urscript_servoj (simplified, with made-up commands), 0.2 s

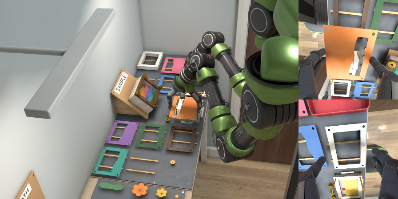R joints 49 -5 123 30 -89 137, 366 -467 56, 0 0 -100, -100 -2 0, 113, tips 0 -66 145, 12 65 147, -12 64 147. L joints -63 22 95 -36 -96 -127, 382 -222 101, 0 0 -100, 100 2 0, 104, tips 0 61 146, 12 -61 147, -12 -61 147. Torso joints 593. Base. Camera 158 946 1128, 24 -74 -63, -97 -24 -8
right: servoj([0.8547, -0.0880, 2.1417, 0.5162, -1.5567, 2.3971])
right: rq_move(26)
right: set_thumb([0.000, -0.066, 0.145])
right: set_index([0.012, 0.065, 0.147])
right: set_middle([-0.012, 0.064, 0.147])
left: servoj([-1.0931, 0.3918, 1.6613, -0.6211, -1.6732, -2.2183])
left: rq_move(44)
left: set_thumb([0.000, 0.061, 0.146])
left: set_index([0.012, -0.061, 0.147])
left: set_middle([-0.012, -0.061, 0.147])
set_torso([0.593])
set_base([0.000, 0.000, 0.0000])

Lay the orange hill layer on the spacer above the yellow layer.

right: rq_move(27)
right: set_thumb([0.000, -0.065, 0.146])
right: set_index([0.012, 0.064, 0.147])
left: servoj([-1.1140, 0.4143, 1.6274, -0.6247, -1.6726, -2.1946])
left: rq_move(74)
left: set_thumb([0.000, 0.056, 0.147])
left: set_index([0.012, -0.057, 0.148])
left: set_middle([-0.012, -0.057, 0.148])
set_base([0.000, 0.000, 0.0001])
